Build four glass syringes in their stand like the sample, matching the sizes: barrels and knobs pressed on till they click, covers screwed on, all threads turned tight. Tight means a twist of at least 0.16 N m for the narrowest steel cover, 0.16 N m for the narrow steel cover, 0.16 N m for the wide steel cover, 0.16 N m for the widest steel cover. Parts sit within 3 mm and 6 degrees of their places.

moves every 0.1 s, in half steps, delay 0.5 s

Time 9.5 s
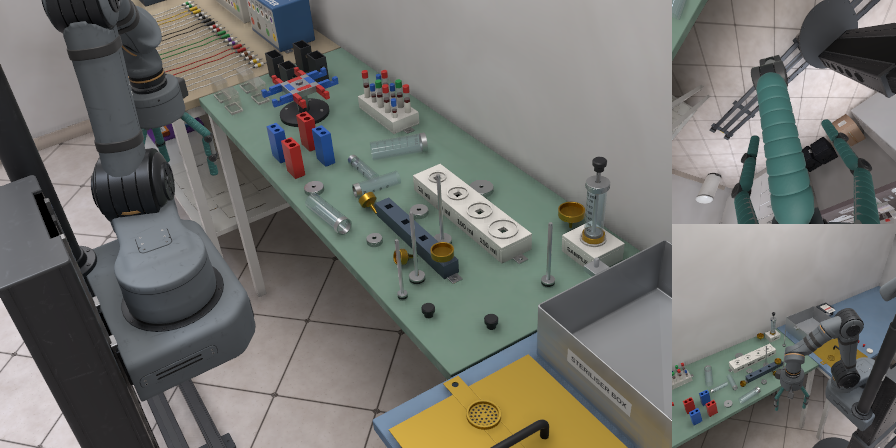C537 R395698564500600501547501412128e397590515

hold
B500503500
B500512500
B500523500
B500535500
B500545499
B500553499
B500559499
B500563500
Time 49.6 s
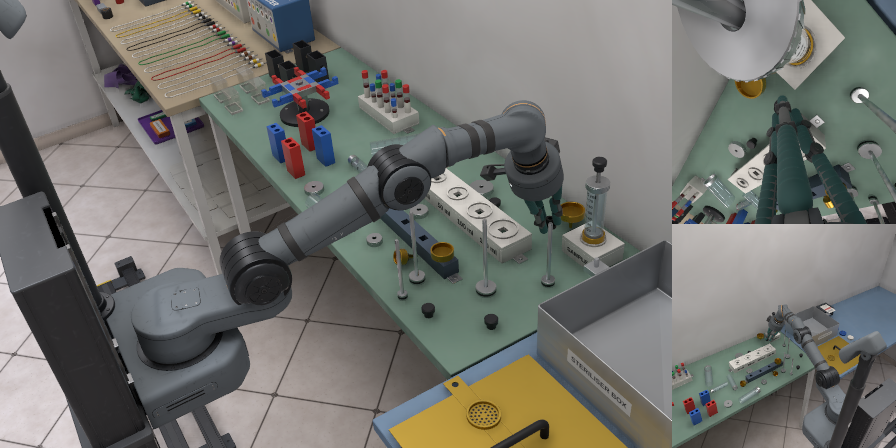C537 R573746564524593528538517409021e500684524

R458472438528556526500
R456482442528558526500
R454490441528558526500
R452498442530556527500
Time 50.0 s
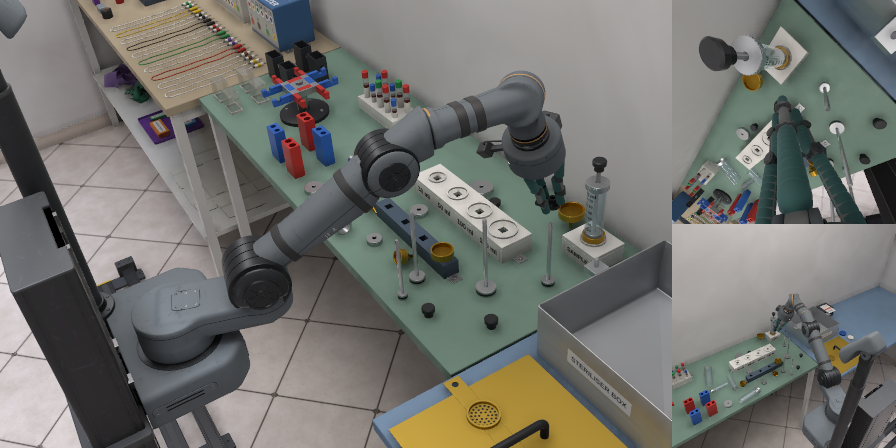C537 R569722547525592530530523407021e494668510

R449504444531556529500
R448512447528554532500
R446518451527554534500
R447522455529552535500
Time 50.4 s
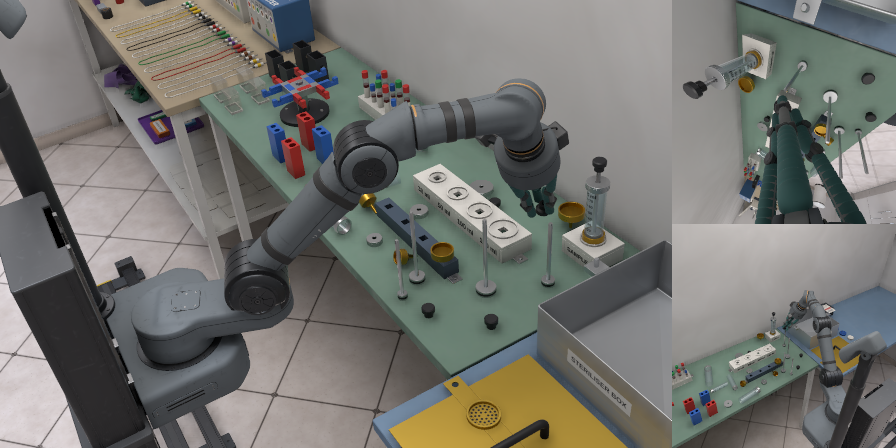C537 R560716533522589540485543411021e484656498

R447526455529550535500
R446532457528550539500
R447536464528548539500
R448540469529548541500
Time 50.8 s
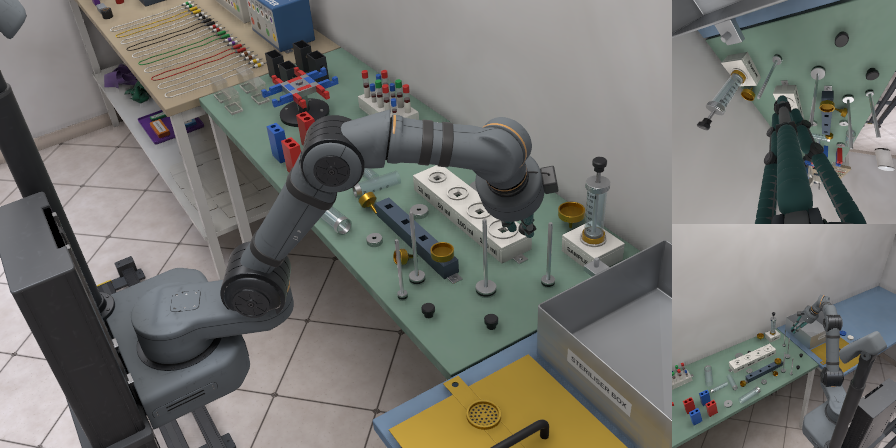C537 R551717522521585549446552434021e477650491

R448544469528546543500
R448546473527544545500
R450550478527544545500
R453554484527542545500
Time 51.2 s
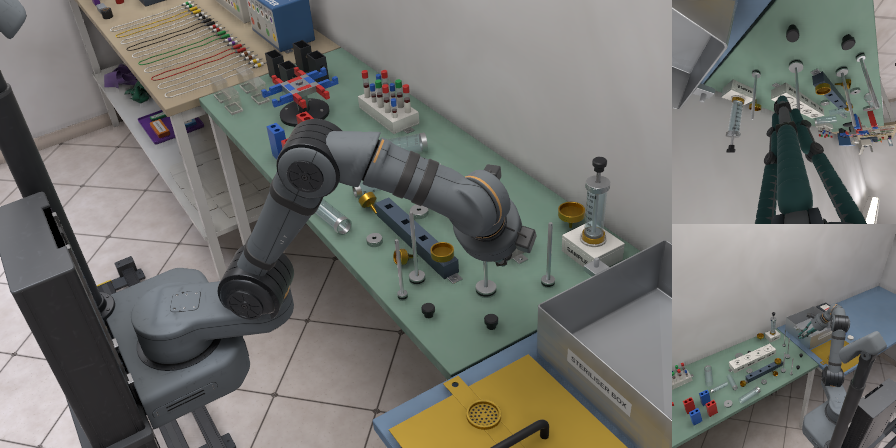C537 R540722512520579558414543473021e471647484

R457554490526540544500
R463550496522534543500
R470548499520530538500
R480548501515522527500
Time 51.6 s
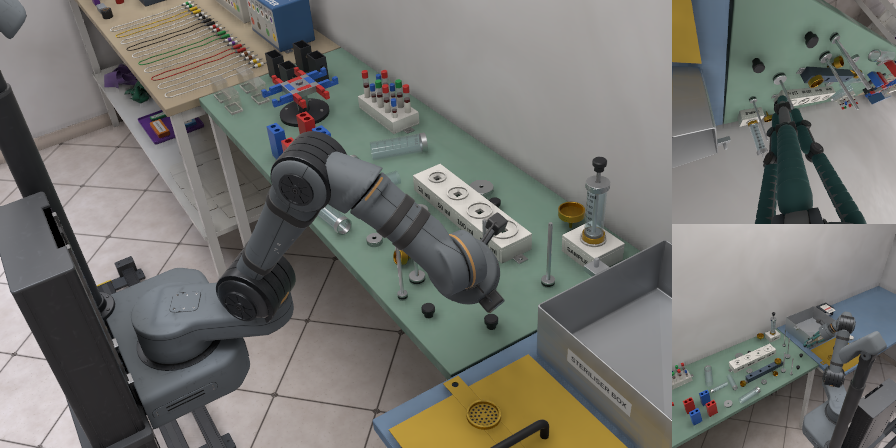C537 R529732505519572567402514512021e470648477

R489544502508512518500
R496528500503506510500
hold
hold
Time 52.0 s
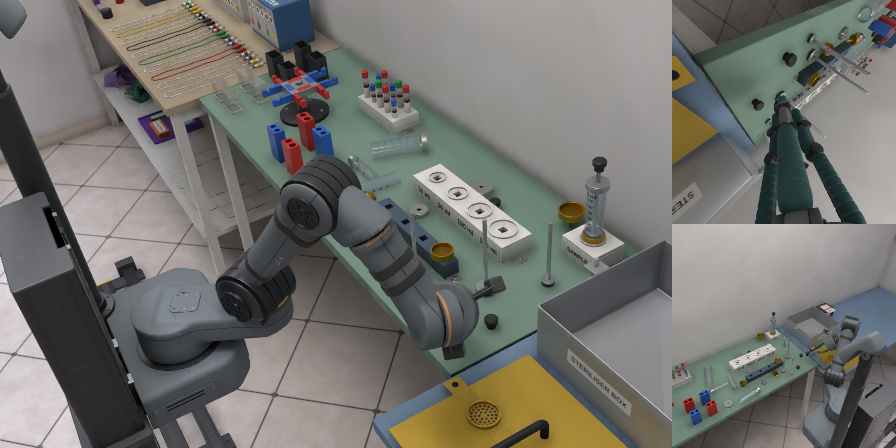C537 R520743502517564575412476540021e474652468

hold
R501502496498498499500
R502508494
R500518494
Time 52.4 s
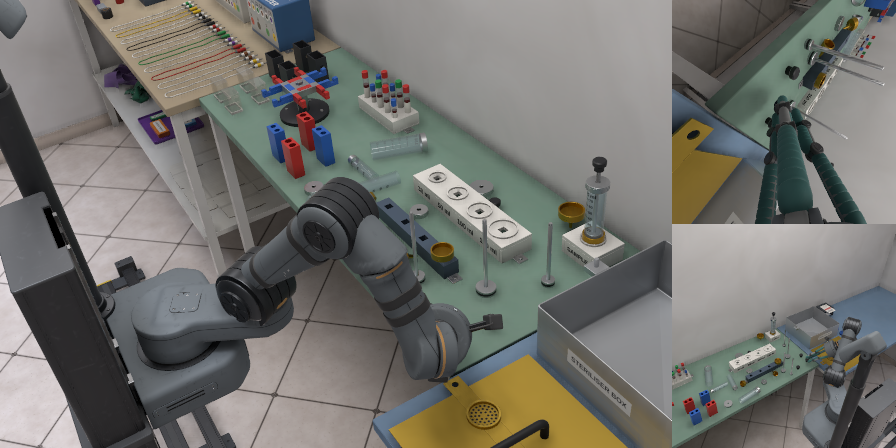C537 R517752502516561578422460548021e478658463

R500526496
R501524498
R502518501
R499510502
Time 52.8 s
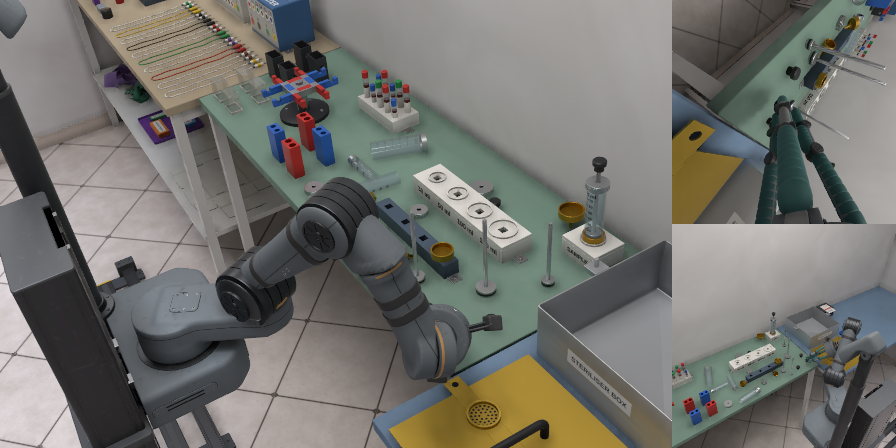C537 R517752502516561577422461548021e478658463

hold
R500500500499498502500
R500500500499498502500
hold
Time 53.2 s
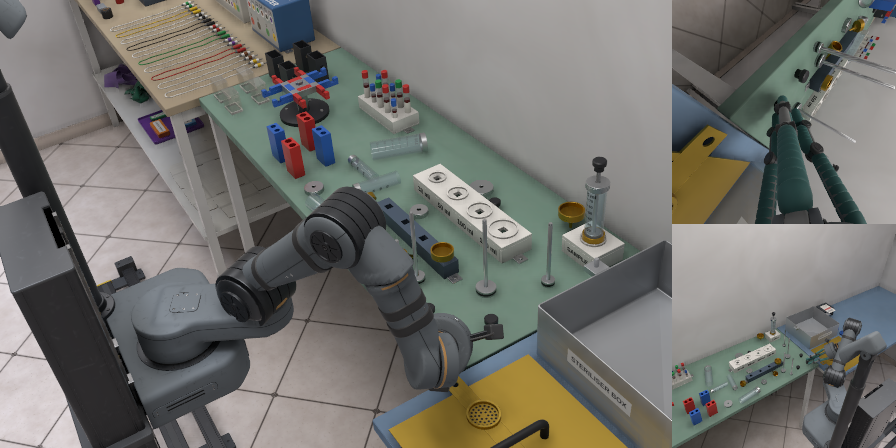C537 R517757501516561578421461547021e480661461

R500502500500500500514
hold
R500500500
hold
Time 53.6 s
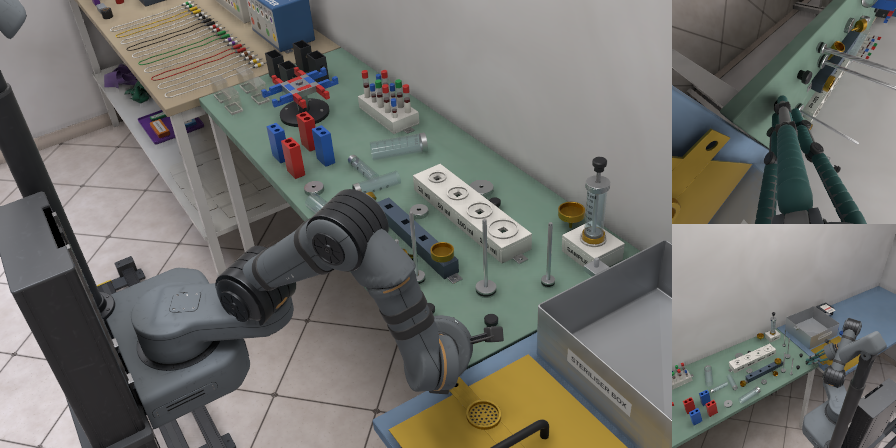C537 R517758501516561577421460547021e481662461

hold
hold
hold
hold
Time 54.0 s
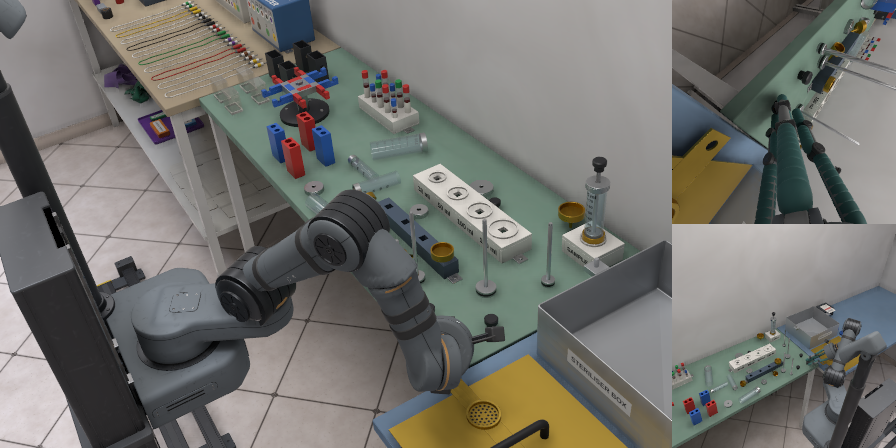C537 R517758501515562577421460547029e481662461

R496488488490502503519
R495478479477504508500
R497474490464504514500
R503476508457506517500
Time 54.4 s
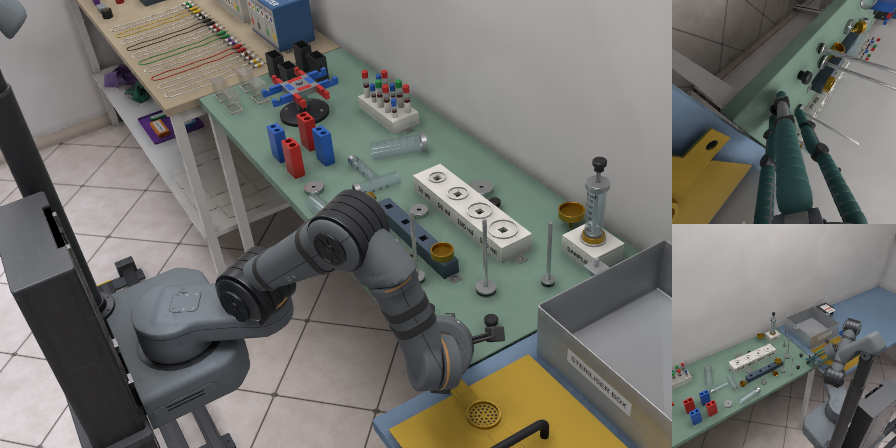C537 R517758501515562577421460547035e481662461

R508478518450508519500
R507478520445508519500
R509478521446508518500
R509480521449510515500
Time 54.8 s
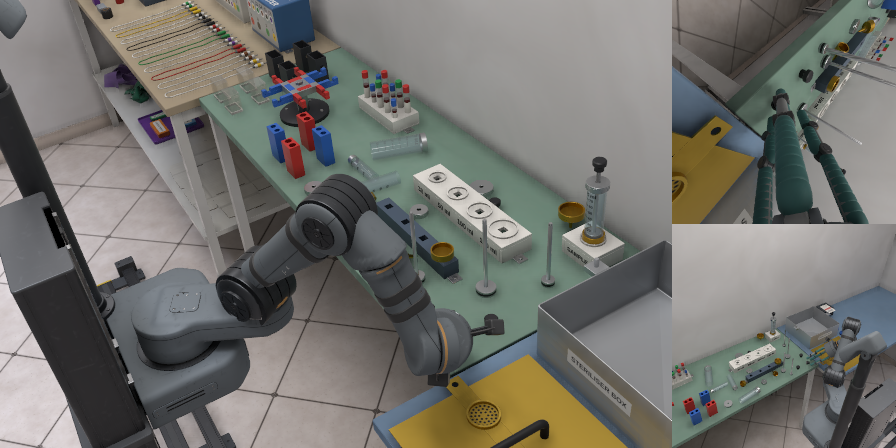C537 R516755498514570570424463553048e478657464

R510488519454510512500
R509498516460508510500
R505518509469504507500
R503530503479502505500
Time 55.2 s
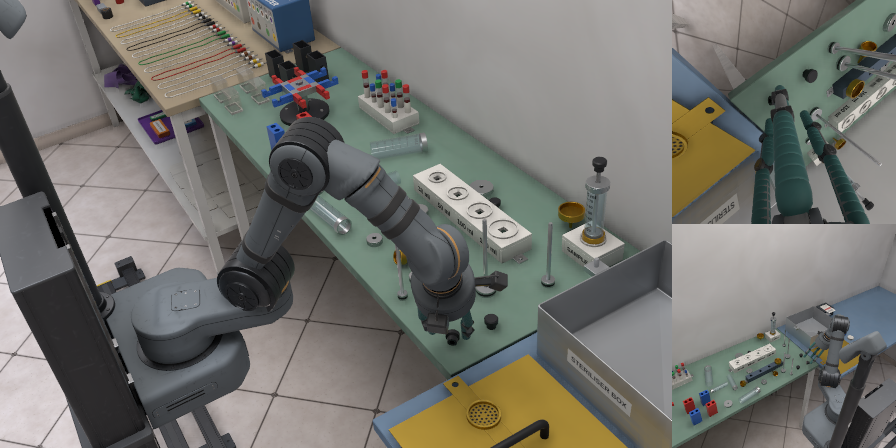C537 R518750502507592538431477569054e469647486

R500522500490502503500
hold
hold
hold
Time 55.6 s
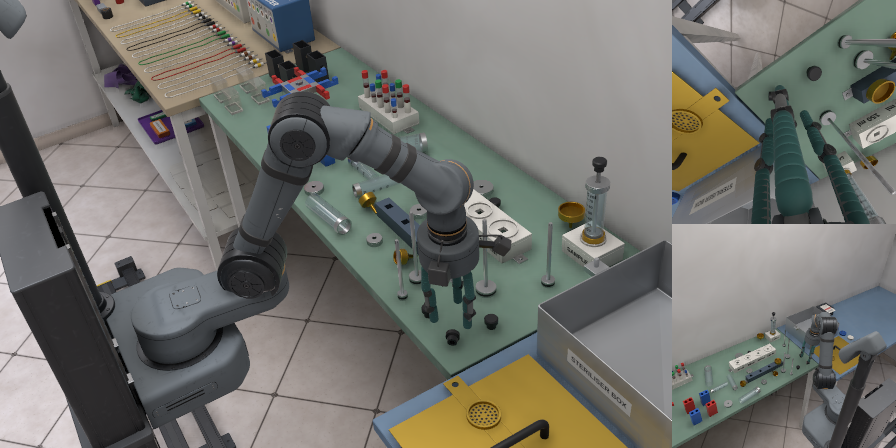C537 R519749506501600505437497578054e467646506

R499514504500492500500
R497528507500486500500
R497540507500490500500
R499544504500496500500
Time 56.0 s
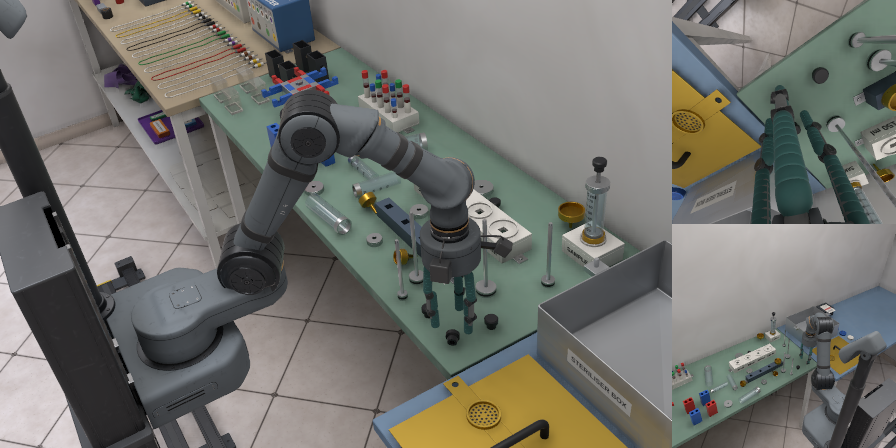C537 R520752506500600500438500579054e469647508

R500530500
hold
hold
hold
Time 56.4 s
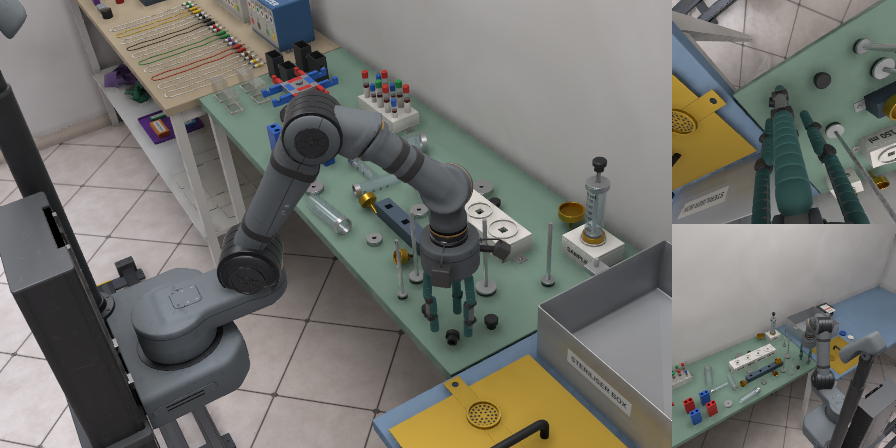C537 R519757507500600500433500574054e471649508

R500500500500500500466
hold
hold
hold
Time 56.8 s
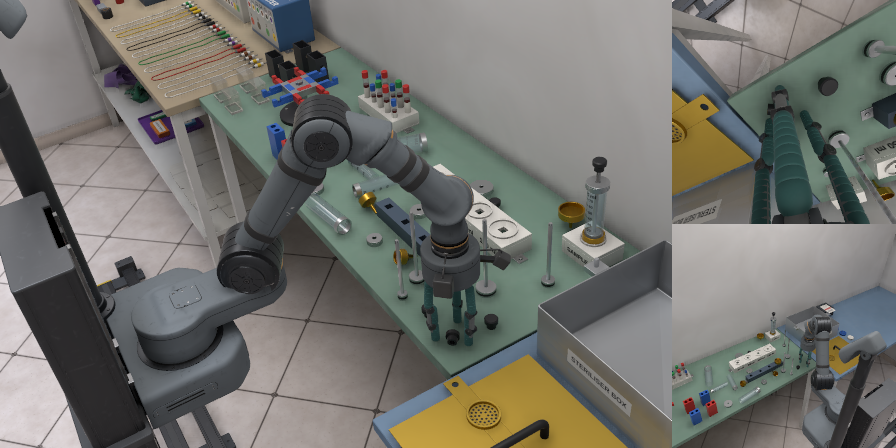C537 R519761507500600500433500574054e473650508

hold
hold
hold
hold
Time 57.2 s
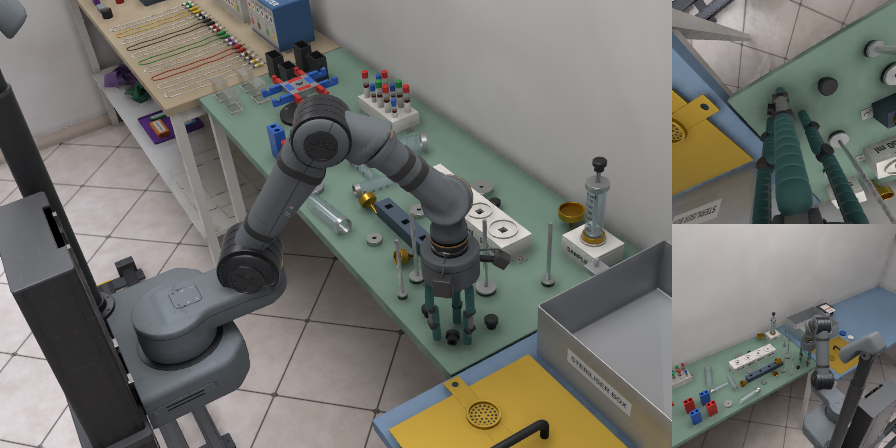C537 R519761507500600500433500574045e473650508

hold
hold
R499476502507500498500
R499456502519498495500
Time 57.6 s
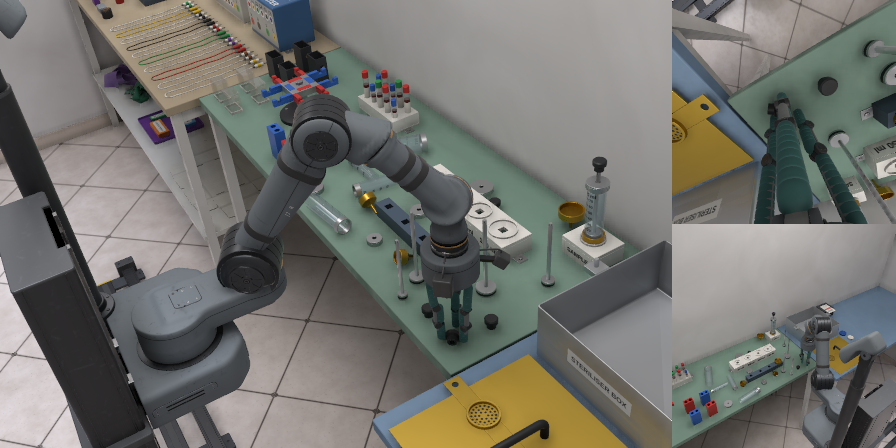C537 R519761507500600500433500574031e473650508

R497458503540496492500
R495470502556494488500
R497474501567494483500
R494474498570496480500
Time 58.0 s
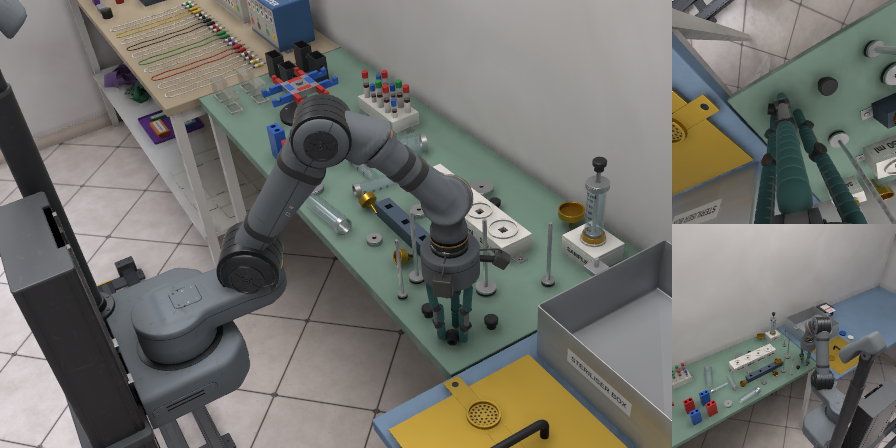C537 R519760507500600501433500574030e473650508

R491478494568496479500
R488484491566496479500
R490492492561498481500
R493502491551498484500
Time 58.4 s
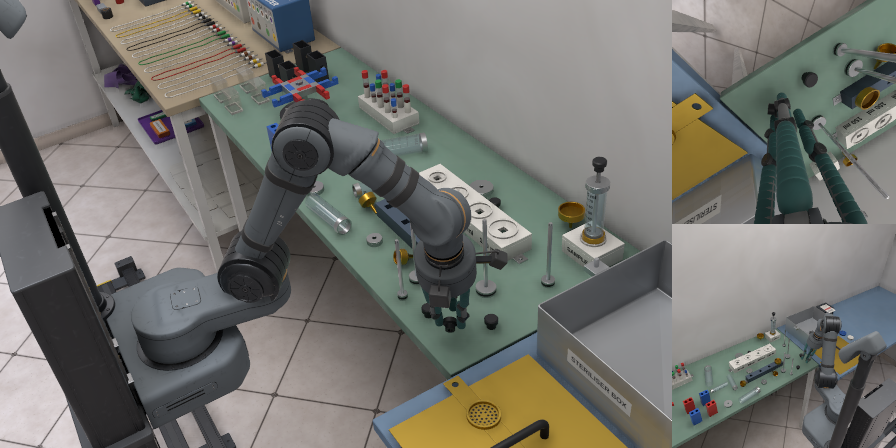C537 R518752508506595531430482569030e468646498

R495516496537498489500
R498526499523500492500
R499518502
R500506500503500499500
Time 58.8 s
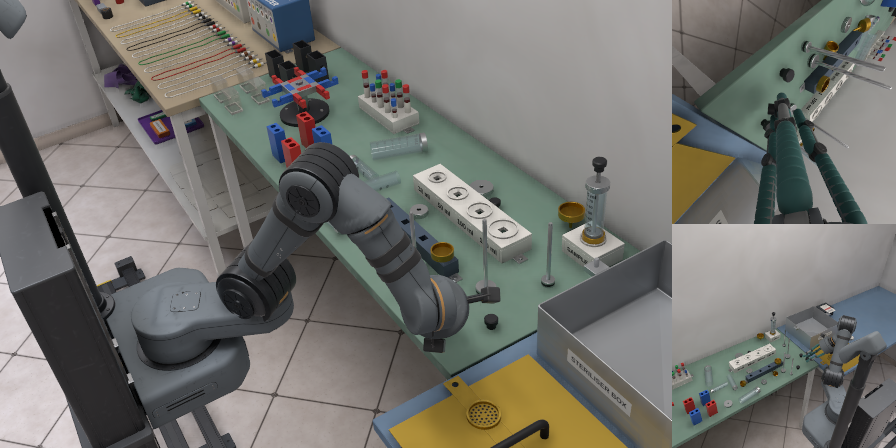C537 R516748506515567572423462552030e473650474

hold
hold
R496502494508500501500
R494506489515502500500
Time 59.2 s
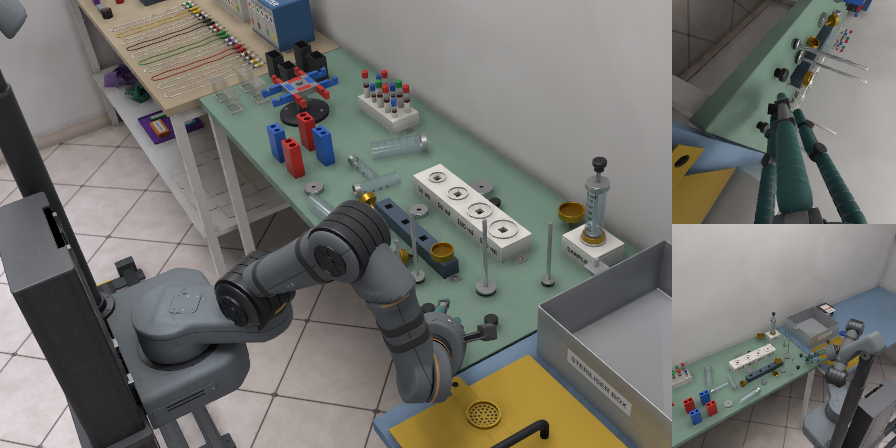C537 R515752505519546587420456541030e482664455

R495516490
R499526497504500500500
R499526502
R500520500
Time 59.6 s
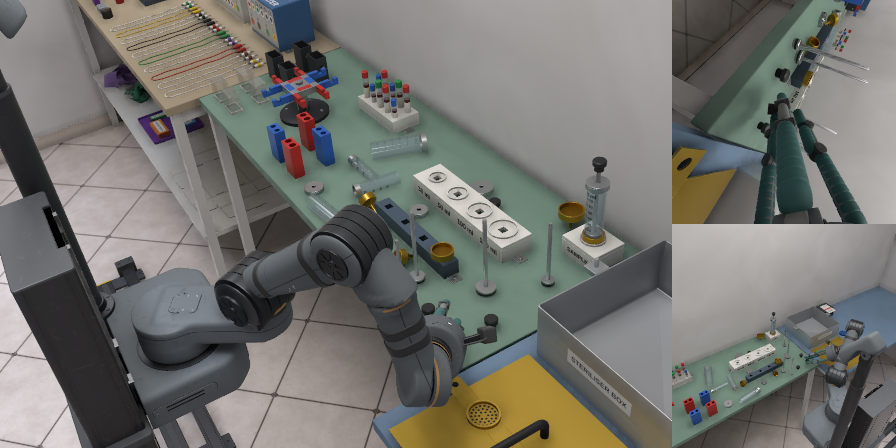C537 R515752505518545587420456540030e482664455

hold
R500502500
hold
hold
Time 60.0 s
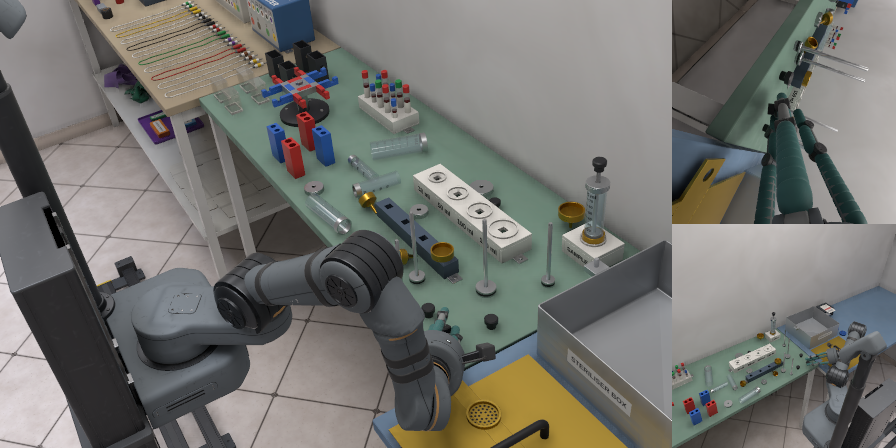C537 R514757504519539590420453537030e485672449

R500500500500500500516
hold
hold
hold
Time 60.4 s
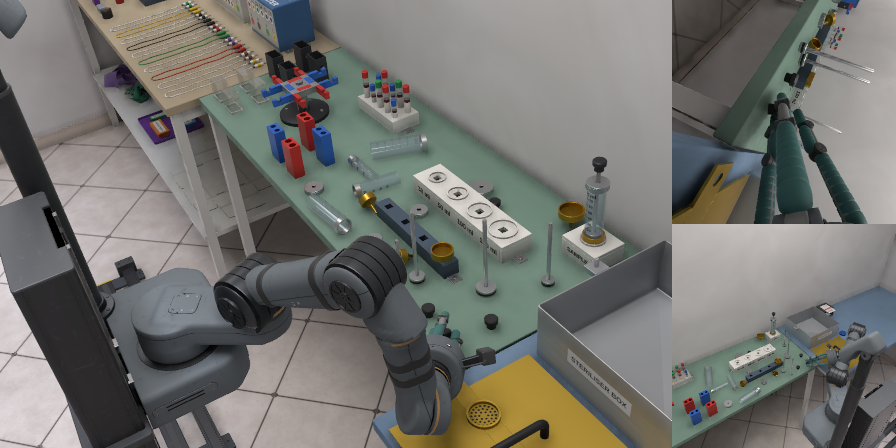C537 R514758504519539590420453537030e485673449

hold
hold
hold
hold
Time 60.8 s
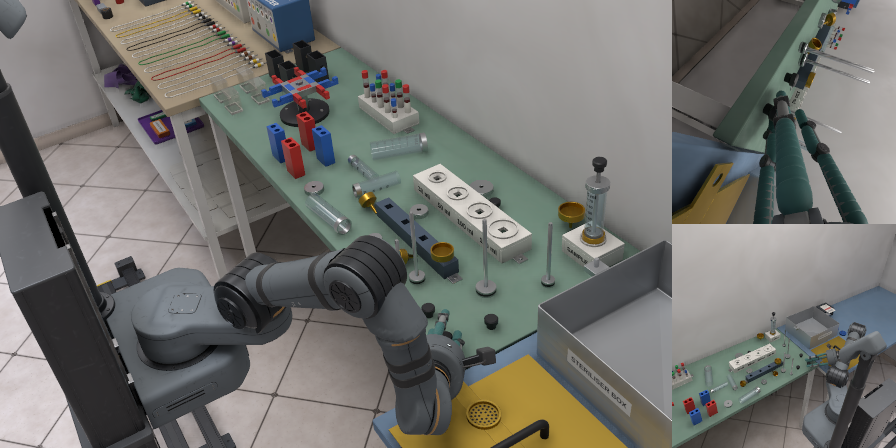C537 R514758504519539590420453537041e485673449

R495486481
R487468467
R483446489
R478432528
R465438551
R451456543
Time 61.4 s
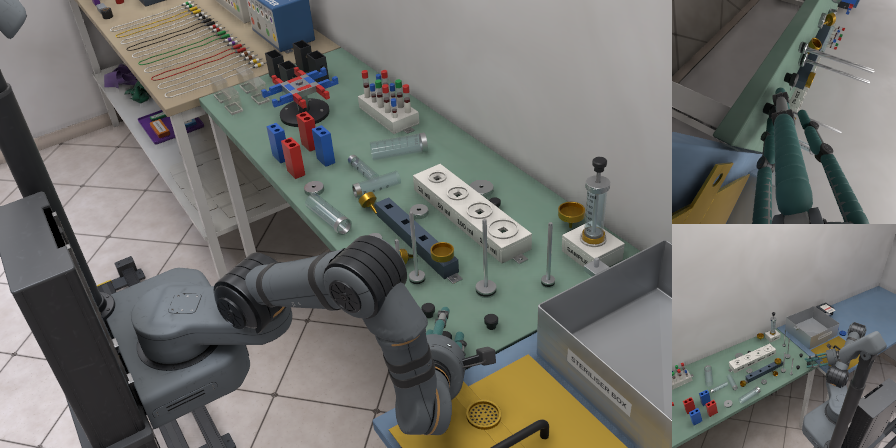C537 R514758503519539590420453537046e485673449

R453488505
R466516465
R482522448
R493516452
